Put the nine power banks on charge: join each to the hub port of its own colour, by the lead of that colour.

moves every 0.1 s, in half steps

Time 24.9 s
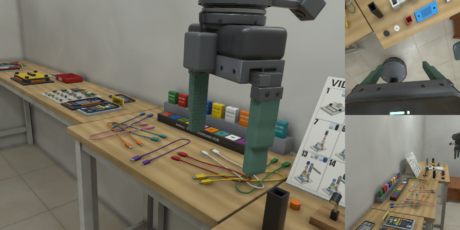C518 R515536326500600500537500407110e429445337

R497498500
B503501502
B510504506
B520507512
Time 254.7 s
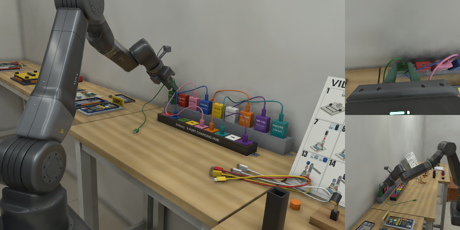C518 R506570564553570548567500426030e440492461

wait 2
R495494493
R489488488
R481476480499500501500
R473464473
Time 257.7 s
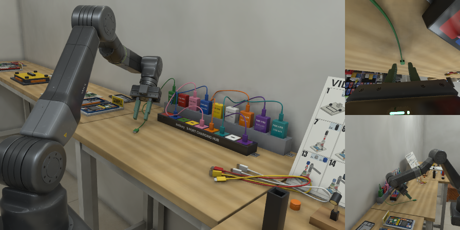C518 R475590515485577438597500477030e444505478

hold
hold
hold
R496504483
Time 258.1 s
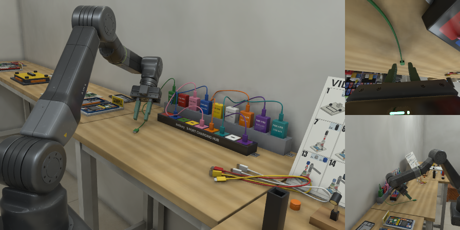C518 R475591515485577438597500477030e445505478

R491508468
R491512459
R491514459
R493514469
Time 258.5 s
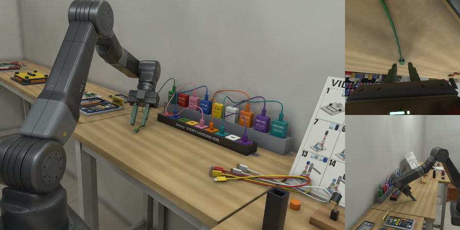C518 R473594507485577438597500477030e444502474

R495512479
R497512489
R500512494
R500512497500498500500
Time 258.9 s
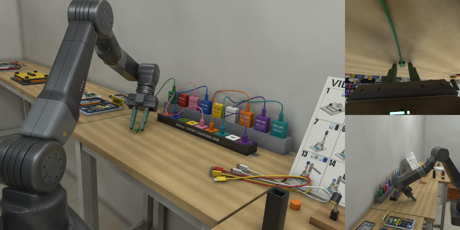C518 R472597505485577438597500477030e443501473

R500508497
R499504499
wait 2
R499502499500500500470
R499500499
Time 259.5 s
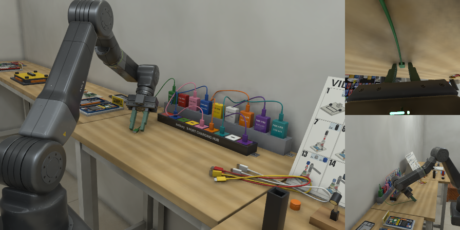C518 R472597505486576437598500478030e443502474

hold
hold
hold
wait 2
R500494497
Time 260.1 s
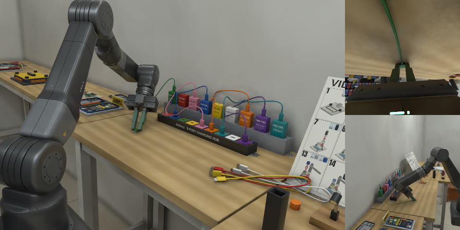C518 R472597505486576437598500478015e443502474

R500484497
R500472497
R501466499501502499500
R506460500509504490500
